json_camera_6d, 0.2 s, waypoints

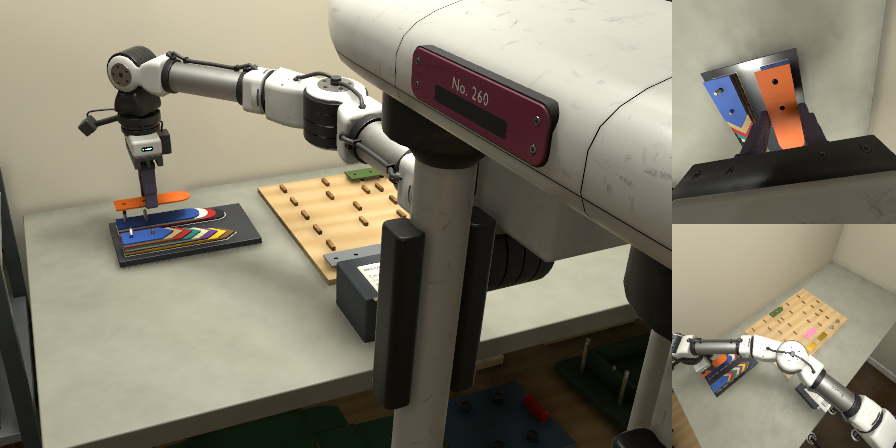R -326 -50 1300, 0 89 45, -37 -42 83, 39. Base. Camera 620, 1 -89 -45
{"arm": {"position": [-0.326, -0.050, 1.300], "rotation": [-0.930, 0.165, -0.328, -0.367, -0.420, 0.830], "gripper": 0.039}, "base": [0.000, 0.000, 0.000]}

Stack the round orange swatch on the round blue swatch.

{"arm": {"position": [-0.326, -0.050, 1.300], "rotation": [-0.930, 0.165, -0.328, -0.367, -0.419, 0.830], "gripper": 0.030}, "base": [0.000, 0.000, 0.000]}
